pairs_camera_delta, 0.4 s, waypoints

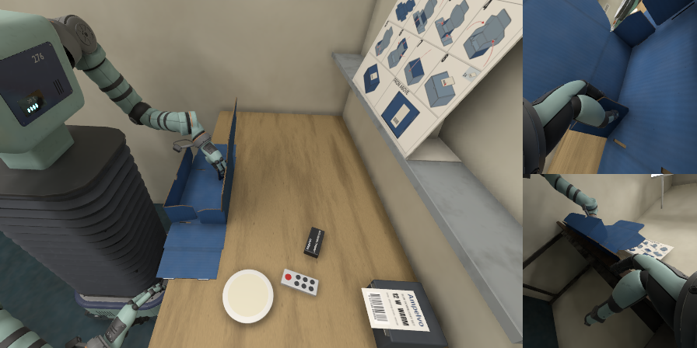R -281 333 605, 41 9 91, 41 -90 -10, 81, tips 12 -10 103, 18 89 104, 3 90 106. L -144 -5 839, 23 73 65, -73 -31 61, 0, tips 13 -38 102, 16 -47 104, 3 -47 104. Base. Camera 1405, 3 -73 -68

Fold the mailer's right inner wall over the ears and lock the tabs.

R: position x=+2 y=-37 z=-5 rotation rx=-0.1 ry=-0.5 rz=-0.2 thumb thumb_x=+0 thumb_y=+0 thumb_z=+0 index index_x=+0 index_y=+0 index_z=+0 middle middle_x=+0 middle_y=+0 middle_z=+0 | L: position x=+0 y=+4 z=+5 rotation rx=+0.1 ry=-0.3 rz=+0.4 thumb thumb_x=+5 thumb_y=-18 thumb_z=-9 index index_x=+0 index_y=+19 index_z=-10 middle middle_x=+1 middle_y=+7 middle_z=-3 | base forward=+0 left=+0 turn_left=+0.0
